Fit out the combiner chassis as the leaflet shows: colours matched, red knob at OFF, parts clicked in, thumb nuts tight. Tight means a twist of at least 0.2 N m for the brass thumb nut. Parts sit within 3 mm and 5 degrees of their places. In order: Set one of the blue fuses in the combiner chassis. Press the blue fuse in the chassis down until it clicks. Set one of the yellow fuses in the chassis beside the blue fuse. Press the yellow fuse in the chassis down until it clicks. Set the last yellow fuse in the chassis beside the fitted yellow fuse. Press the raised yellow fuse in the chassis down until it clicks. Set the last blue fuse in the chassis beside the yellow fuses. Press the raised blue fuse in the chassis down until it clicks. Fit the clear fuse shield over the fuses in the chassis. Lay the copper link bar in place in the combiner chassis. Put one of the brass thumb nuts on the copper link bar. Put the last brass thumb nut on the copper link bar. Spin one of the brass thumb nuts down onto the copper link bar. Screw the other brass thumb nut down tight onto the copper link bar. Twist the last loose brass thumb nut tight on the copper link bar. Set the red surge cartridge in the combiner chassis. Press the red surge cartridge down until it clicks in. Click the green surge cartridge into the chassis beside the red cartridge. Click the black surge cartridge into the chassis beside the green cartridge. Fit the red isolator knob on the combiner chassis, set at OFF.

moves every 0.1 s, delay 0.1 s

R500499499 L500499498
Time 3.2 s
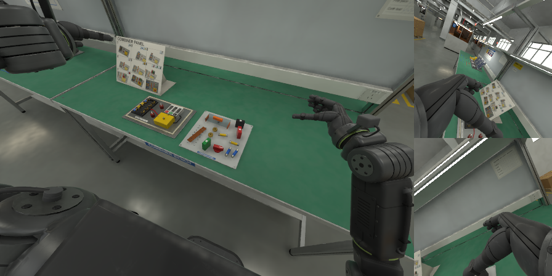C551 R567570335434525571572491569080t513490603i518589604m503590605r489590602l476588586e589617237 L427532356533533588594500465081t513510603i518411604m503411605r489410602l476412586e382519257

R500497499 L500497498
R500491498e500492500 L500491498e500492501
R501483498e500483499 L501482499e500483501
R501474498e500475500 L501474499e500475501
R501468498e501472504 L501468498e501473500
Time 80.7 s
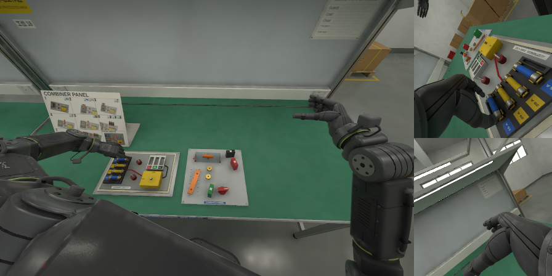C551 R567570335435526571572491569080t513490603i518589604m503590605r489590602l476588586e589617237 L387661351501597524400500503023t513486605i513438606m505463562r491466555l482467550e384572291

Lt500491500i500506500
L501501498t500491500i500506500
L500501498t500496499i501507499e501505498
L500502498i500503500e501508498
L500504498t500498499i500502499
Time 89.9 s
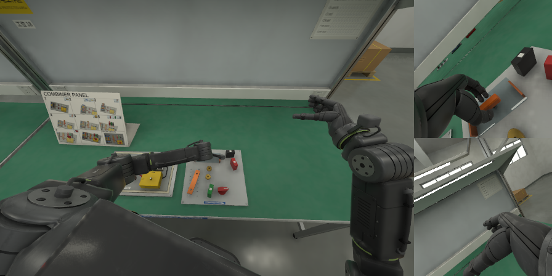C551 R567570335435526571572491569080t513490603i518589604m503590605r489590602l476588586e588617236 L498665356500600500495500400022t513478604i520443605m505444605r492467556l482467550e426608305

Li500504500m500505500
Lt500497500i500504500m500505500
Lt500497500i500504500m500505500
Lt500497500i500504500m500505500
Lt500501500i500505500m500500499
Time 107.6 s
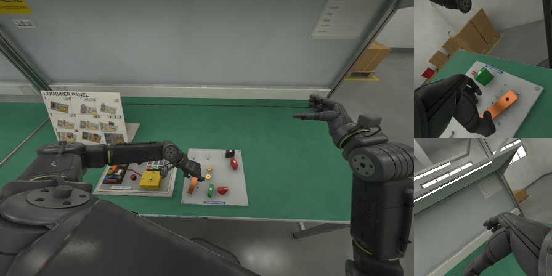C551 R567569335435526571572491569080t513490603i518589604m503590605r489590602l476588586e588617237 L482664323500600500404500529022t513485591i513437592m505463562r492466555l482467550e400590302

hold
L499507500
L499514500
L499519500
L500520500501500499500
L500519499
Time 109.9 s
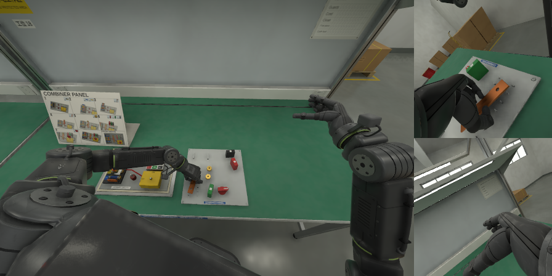C551 R567569335434526571572491569080t513490603i518589604m503590605r489590602l476588586e588617237 L481671323500600501404500529010t515477590i514446592m505463555r492466551l483467546e402593301

L484477502501498505500
L472473505501497507500t500496499m500499498r500499498l500500498
L458472507501496510500
L448472509501495511500
L441475511501494510500
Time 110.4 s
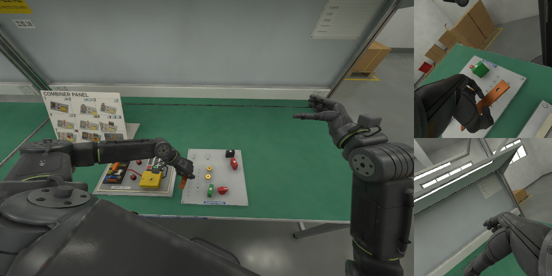C551 R567569335434526571571491569080t513490603i518589604m503590605r489590602l476588586e588617237 L468660326489599502404489524010t515477590i515446592m505462553r492466548l482467543e393582299

L438479512500493507500r500499499l500499500
L436485512498493504500
L435489512497492502500
L434492513498492500500
L433495513499492498500
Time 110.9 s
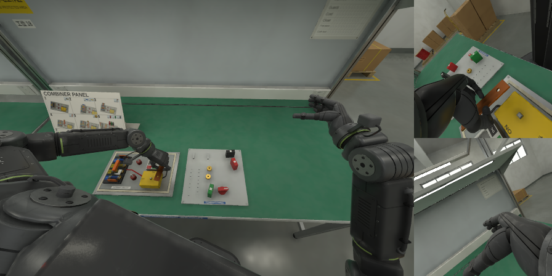C551 R567569335434526571571491569080t513490603i518589604m503590605r489590602l476588586e588617237 L439654332483599498402484514010t515477591i515446592m505462553r492465548l482466543e384566292

L434499512500493495500
L436503512502494493500
L443507510504494491500
L452510508504495491500
L468513504503497494500
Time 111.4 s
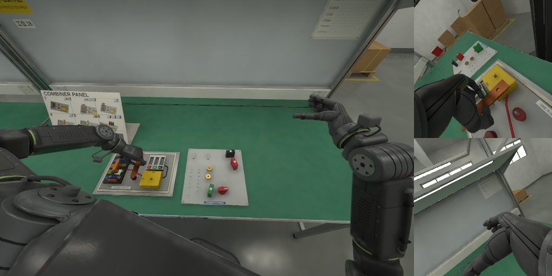C551 R567569335434526571571491569080t513490603i518589604m503590605r489590602l476588586e589617237 L413656337495600500400495504010t515477591i515446592m505462553r492465548l482466543e381560288

L483514502502499497500
L494510500
hold
hold
hold
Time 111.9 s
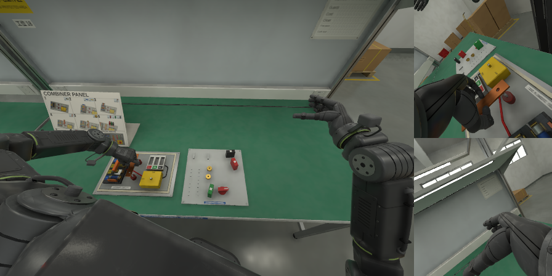C551 R567569335435526571572491569080t513490603i518589604m503590605r489590602l476588586e589617237 L408660338498600501400498503010t515477591i515446592m505462553r492465548l482466543e382563289

L501501498504501500500
L501503497508501500500
L502504496511502500500
L502503496511502500500i501508495r499499499l500499499
L502502497508502500500
hold
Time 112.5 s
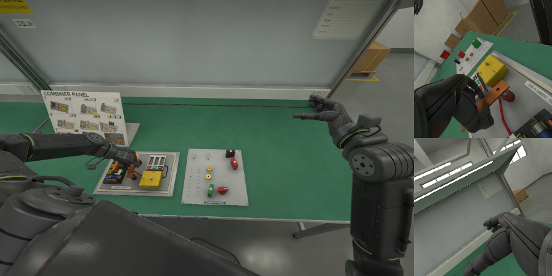C551 R567569335435526571572491569080t513490603i518589604m503590605r489590602l476588586e589617237 L409661337498599513400497505010t515477591i515446592m505462553r491464547l482465543e381561288

hold
hold
L500499500500501498500
L500499500501502498500
L500500500
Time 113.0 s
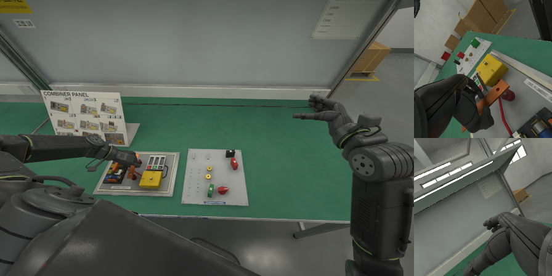C551 R567569335435526571572491569080t513490603i518589604m503590605r489590602l476588586e589617237 L409662338498599515400498506011t515477591i515446592m505462553r491464547l482465542e381561288

L501502499500501499500
L501504499
L501504499
hold
hold
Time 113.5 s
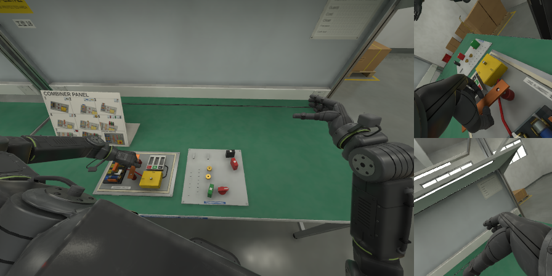C551 R567569335435526571572491569080t513490603i518589604m503590605r489590602l476588586e589617237 L409663338501599515400500507011t515477591i515446592m505462553r491464547l482465542e381563288

hold
L500501498
L500502498499500500500
L500503498498500500500
L501503499498500500500
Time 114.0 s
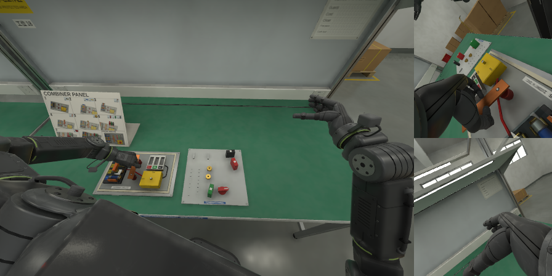C551 R567569335435526571572491569080t513490603i518589604m503590605r489590602l476588586e589617237 L409664338501599515400500507011t515477591i515446592m505462553r491464547l482465542e381564288

L501503499498501500500
L500503499498501500500
hold
L500500498499500500500
hold
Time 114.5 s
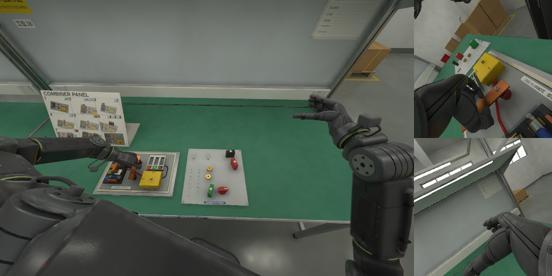C551 R567569335435526571572491569080t513490603i518589604m503590605r489590602l476588586e589617237 L409666338501599511400500508011t515477591i515446592m505462553r491464547l482465542e382566289

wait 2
L500501499498500499500
L500504499496500498500
L500506500494500497500
L500506500494500497500t500497499i501506496
Lt500499500i500502499
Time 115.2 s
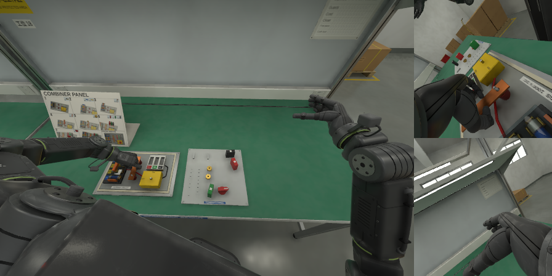C551 R567569335435526571572491569080t513490603i518589604m503590605r489590602l476588586e589617237 L409668338504600506400503508011t515477591i515446592m505462553r491464547l482465542e384571290

L501500499t500501500i500499500
Lt500501500
L501496499t500502499i500498500
L500490499t500503500i500497500
L500482499t499506501i499493500m500501503r500500501l500501501
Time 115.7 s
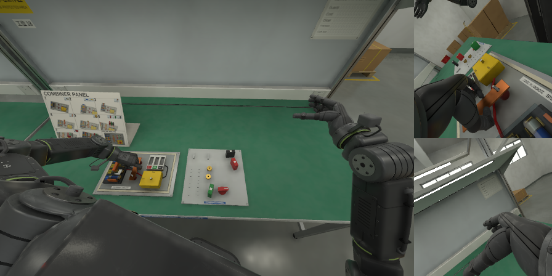C551 R567569335435526571572491569080t513490603i518589604m503590605r489590602l476588586e589617237 L409668338505600504400505508013t515479591i515444592m505462553r491464547l482465542e384571290

L501477499t498508501i498491500m500500505r500502505l500502504
L501476498t499505500m500500505r500501504l500501503
L501483498499501500500m500500505r501502504l500500504
Lt500500499m500501504r501502503l501500503
Lm500501503r500501503l501501503
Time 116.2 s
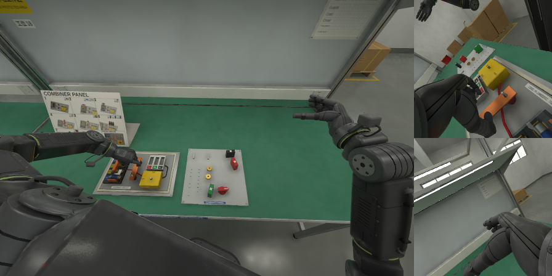C551 R567569335435526571572491569080t513490603i518589604m503590605r489590602l476588586e589617237 L409660338504600503400504508025t514486591i513435592m505463560r492466552l481466547e382564289

L500499499m500500502r500500503l501501503
Lr500500501l500500501
Lr500499501l500500501
hold
Lt500501501i500499502
Lt500504507i499494508
Lt501512512i499486512
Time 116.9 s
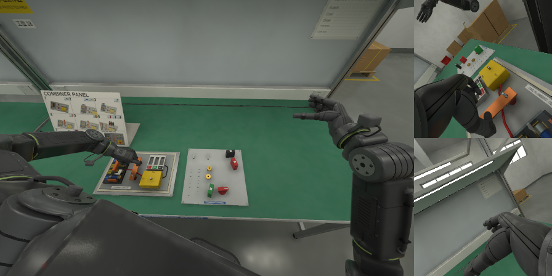C551 R567569335435526571572491569080t513490603i518589604m503590605r489590602l476588586e589617237 L409659338505600503400504509026t514487591i513434593m505463562r492466555l482467550e382564289

Lt502519511i500482509
Lt500518506i501487504
Lt499512501i501492500
Lt498505499
Li500498500
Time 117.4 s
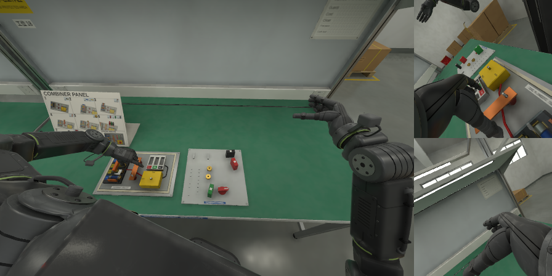C551 R567569335435526571572491569080t513490603i518589604m503590605r489590602l476588586e589617237 L409659338505600503400504509059t514509604i513413604m505463562r492466555l482467550e382565289

hold
hold
L510496498500499503500t500490501i500511501
L521493497499499505500t500484501
L537488496498498509500t500484501i500511501
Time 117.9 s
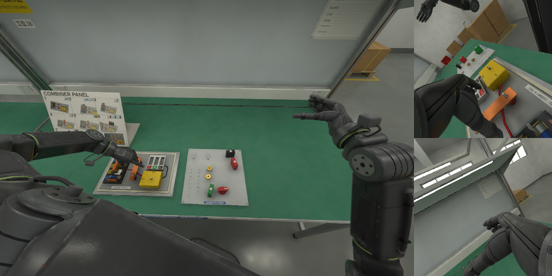C551 R567569335435526571572491569080t513490603i518589604m503590605r489590602l476588586e589617237 L410659337503600503400503508051t513505604i513418605m505463562r492466555l482467550e382563289

L549485495497498512500t500487500i500510500
L559483495498498512500t500493500i500513500
L564485494500497511500t500494500
L566488493503497507500
L566492493506497504500t500496500i500503500e509513513
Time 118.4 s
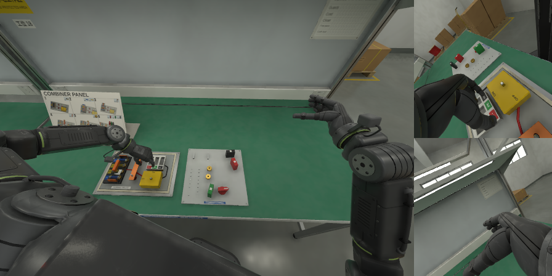C551 R567569335435526571572491569080t513490603i518589604m503590605r489590602l476588586e588617237 L433653336486599500401486505027t513488604i513434605m505463562r492466555l482467550e382564291

L566495492508497500500t500501500i500501500e511517514
L566496492509497498500t500499500i500502500
L566499491508497497500i500499500
L566500492507498496500
L566501493505498495500
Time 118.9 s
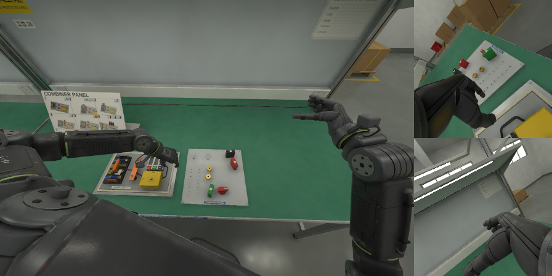C551 R567570335435526571572491569080t513490603i518589604m503590605r489590602l476588586e588617237 L462652333485598510401485499024t513486604i513436605m505463562r492466555l482467550e389574297

L565503493502497493500
L563505493497497492500
L559507494493497492500
L551509495491498493500
L541511496491498494500
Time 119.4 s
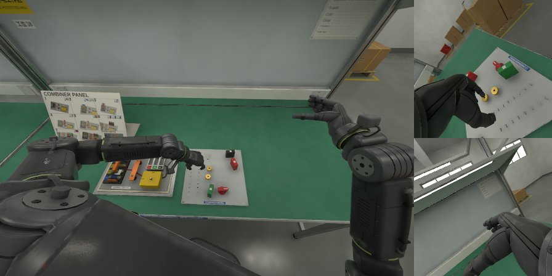C551 R567570335435526571572491569080t513490603i518589604m503590605r489590602l476588586e588617237 L490654331495600507400495496024t513486604i513435605m505463562r492466555l482467550e403590305

L526515497494499496500
L514516498
L504512498
L501506498500500499500
hold
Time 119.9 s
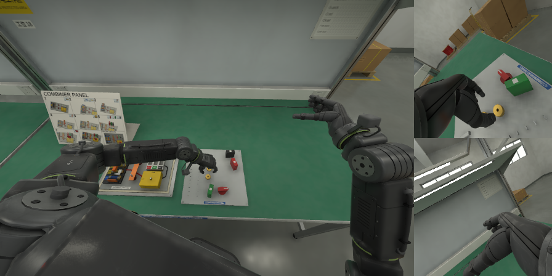C551 R567570335435526571572491569080t513490603i518589604m503590605r489590602l476588586e588617236 L499660330499600500400499495024t513486604i513435605m505463562r492466555l482467550e409595306

L500500499
hold
L500501499
L499510499
L499520499501500500500
L499527499
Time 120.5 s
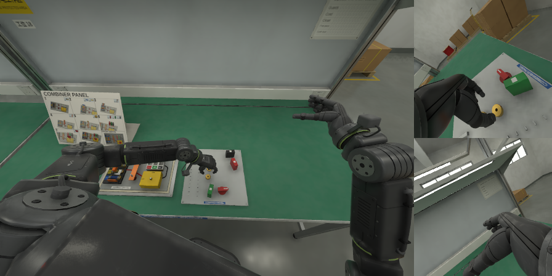C551 R567570335435526571572491569080t513490603i518589604m503590605r489590602l476588586e588617237 L499663330500600500400500495024t513486604i513435605m505463562r492466555l482467550e410596305

L500526500t500497500i500502500e508508500
L500519499t500495500i500504500
L500510499i500504500
L499504499t500496500i500504500
Lt500496500i500504500
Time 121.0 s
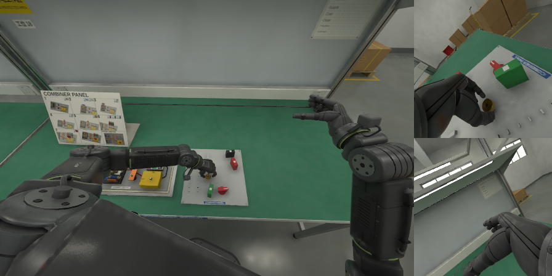C551 R567570335435526571572491569080t513490603i518589604m503590605r489590602l476588586e588617237 L499671330500600501400500495018t513482604i513439605m505463562r492466555l482467550e412599305

Li500504500
Lt500496500i500504500
Lt500496500i500504500
Lt500499500i500501500
Lt500495499i501505499m500500499l500500499
L500498499t500490497i501509497m500500497r500500497l500500498
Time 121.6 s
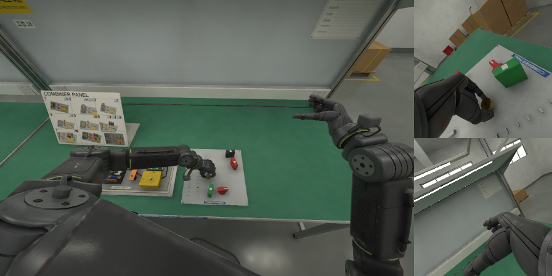C551 R567569335435526571572491569080t513490603i518589604m503590605r489590602l476588586e588617237 L499672330500600501400500495013t513478605i513443606m505463562r492466555l482467550e412599305

L500491499t500488497i501511497l501500498
L498482499501499500500m500500497l501500498
L490476498504498502500t501488497i501512497m500500497r500500498l501499498
L480474497508495504500r500500498
L469475496512493507500m500500497r500500498l500500498
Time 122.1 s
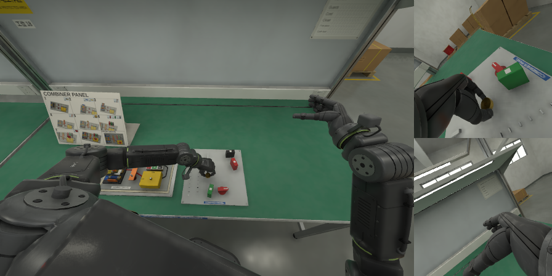C551 R567570335434526571572491569080t513490603i518589604m503590605r489590602l476588586e588617237 L497667330499600502400499494011t513477604i513444605m505463558r492466552l483467547e409596305

L462477496515491508500
L457479496516489507500m500500498r500500498l500500498
L455480496516486506500m500500498r500500498
L453483496514484504500
L453485497512482502500
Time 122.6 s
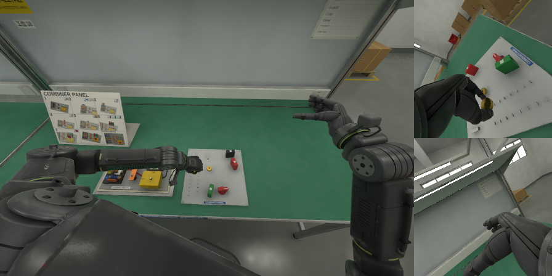C551 R567569335434526571571491569080t513490603i518589604m503590605r489590602l476588586e588617237 L479656329486596524403492475011t513477604i512444605m506463554r492466549l482466544e392586295

L454489497509481500500m500499499r499499499l500499499
L456491498507480499500
L458494498505480497500
L459495498504479496500
L460495498504479496500r500499499l500499499
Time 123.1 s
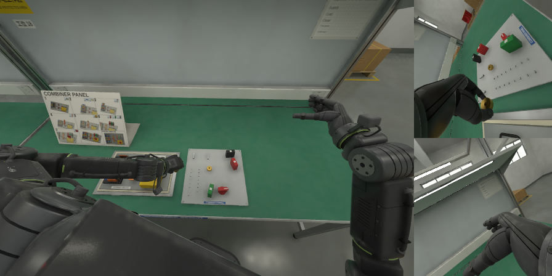C551 R567569335434526571571491569080t513490603i518589604m503590605r489590602l476588586e588617237 L459651329480593530415498448011t513477604i512444605m506462553r491465548l482466543e383572288

L460495498503479496500
L461496499503479495500
L461497498503479495500
L462497498502479494500
L463498498501479493500
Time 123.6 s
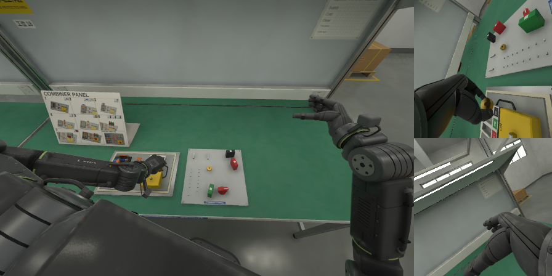C551 R567569335434526571571491569080t513490603i518589604m503590605r489590602l476588586e588617237 L441650329477593528436507424011t513477604i512444605m506462553r491464547l482465543e380559287

L465499499499479492500
L466500499498480492500
L467501499497480491500
L468501499496481490500
L470502499495481490500
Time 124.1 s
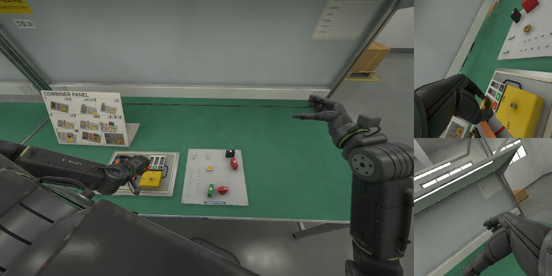C551 R567569335434526571572491569080t513490603i518589604m503590605r489590602l476588586e588617237 L426650328483597519464512408011t513477604i512444605m506462553r491464547l482465543e380550287

L471502499494481490500
L472503499494481490500
L472503500493481491500
L474504500493483492500
L477506500494485493500
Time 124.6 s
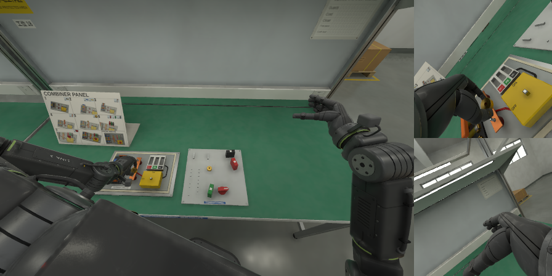C551 R567569335435526571572491569080t513490603i518589604m503590605r489590602l476588586e588617237 L414652328493599508490507401011t513477604i512444605m506462553r491464547l482465543e380545286

L484510499496490495500
L491512498497494498500
L497509498
hold
hold
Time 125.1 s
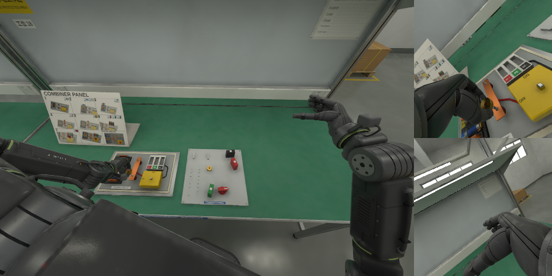C551 R567569335435526571572491569080t513490603i518589604m503590605r489590602l476588586e589617237 L408656328500600500506500400011t513477604i512444605m506462553r491464547l482465543e380546286

hold
hold
Le497503494
hold
Le495507489
Le495506489
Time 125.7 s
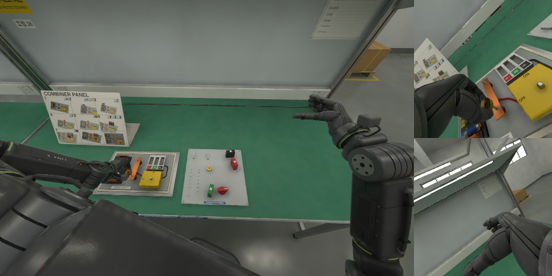C551 R567570335435526571572491569080t513490603i518589604m503590605r489590602l476588586e589617237 L408657328499600500506500400011t513477604i512444605m506462553r491464547l482465543e379547284

Le495508488
Le496506490
Le496506490
Le495506488
hold
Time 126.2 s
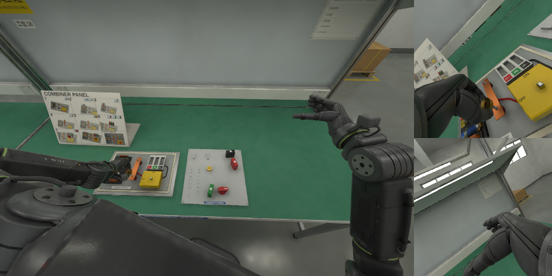C551 R567570335434526571571491569080t513490603i518589604m503590605r489590602l476588586e589617237 L408657328499600500506500400011t513477604i512444605m506462553r491464547l482465543e377550279

Le496508489
Le496508488
L501501499
L502504499
L502508499
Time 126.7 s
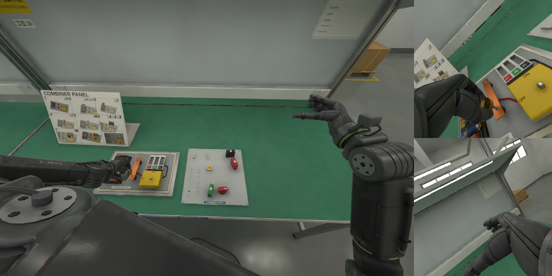C551 R567569335435526571572491569080t513490603i518589604m503590605r489590602l476588586e589617237 L408656328499600500505500400011t513477604i512444605m506462553r491464547l482465543e376552275

L502510499
L501510499
L501510498
L501508499500510500500
L501504500501531500500
